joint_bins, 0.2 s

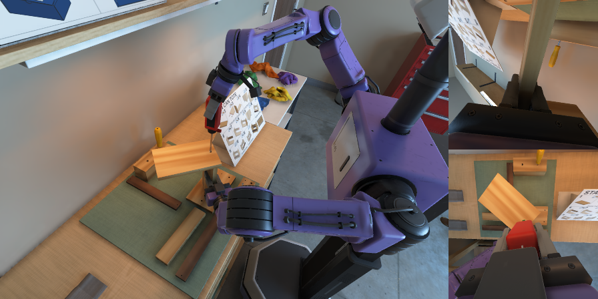R joints 137 9 64 81 -30 -91 89, 529 8 458, 30 0 -95, -2 -100 -1, 46. L joints 98 17 23 102 -87 82 -37, 517 21 167, 60 -80 1, 80 60 0, 20. Torso joints 843. Base. Camera 364 580 874, 14 -70 -70, -96 -28 9

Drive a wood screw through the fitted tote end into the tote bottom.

128 128 128 128 128 128 128 98 128 128 128 128 128 128 128 4 128 128 128 128
